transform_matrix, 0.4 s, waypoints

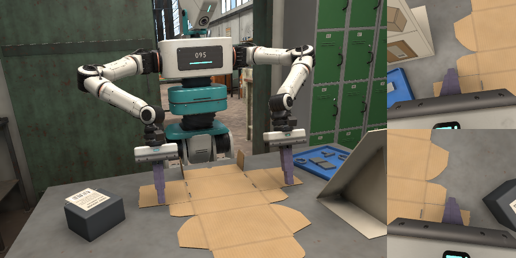R 563 -254 39, 30 -2 -95, -6 -100 0, 0. L 587 168 38, 30 -2 -95, -6 -100 0, 0. Base. Camera 1277 -293 460, -94 20 -28, 23 97 -6
right matrix: 0.952 -0.057 0.301 0.563 -0.054 -0.998 -0.015 -0.254 0.302 -0.002 -0.953 0.039; gripper: 0.000
left matrix: 0.953 -0.056 0.298 0.587 -0.053 -0.998 -0.020 0.168 0.299 0.004 -0.954 0.038; gripper: 0.000
base: 0.000 0.000 0.000

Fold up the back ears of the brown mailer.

right matrix: 0.950 -0.055 0.308 0.563 -0.052 -0.998 -0.017 -0.252 0.308 0.000 -0.951 0.034
left matrix: 0.950 -0.055 0.306 0.586 -0.052 -0.999 -0.017 0.164 0.306 0.000 -0.952 0.033
